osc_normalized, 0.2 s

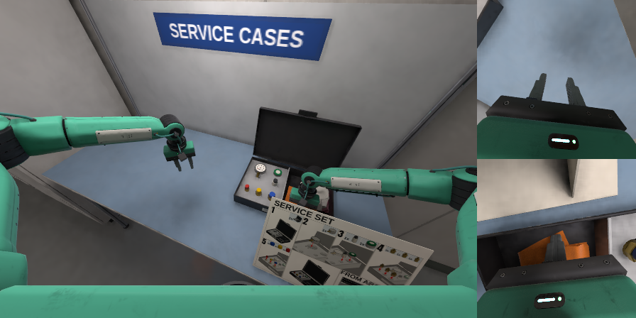R 459 -267 29, -27 11 -96, 37 93 0, 0. L 599 232 192, 0 0 -100, -29 96 0, 41. Base. Head 0 46. Camera 137 0 719, 70 0 -72, 0 -100 0

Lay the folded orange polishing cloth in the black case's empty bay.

[0.000, -0.001, -0.006, 0.000, 0.000, 0.000, 1.00, 0.000, 0.000, 0.000, 0.000, 0.000, 0.000, 0.26, 0.000, 0.000, 0.000, 0.000, 0.000]
